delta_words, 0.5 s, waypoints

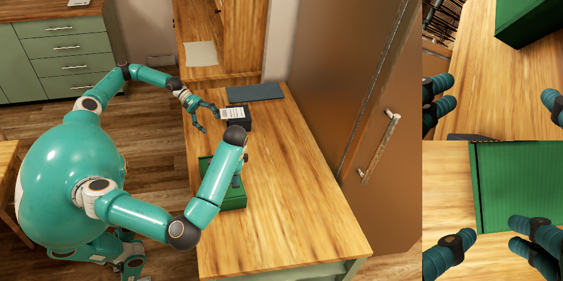R 48 869 679, -1 99 14, -17 -14 98, 29, tips 0 -24 145, 12 22 147, -12 22 147. L -29 920 1034, 68 45 -58, -62 77 -12, 80, tips 0 54 146, 12 -43 147, -12 -42 147. Base. Camera 1898, -2 71 71, 100 3 0

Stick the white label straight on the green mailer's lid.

R right 0 tipaway 0 open 1t500500501i500500500m500500500 L down 9 away 49 tipaway 10 ccw 8 tipright 10 close 37t500482500i500522500m500517500 B500500499
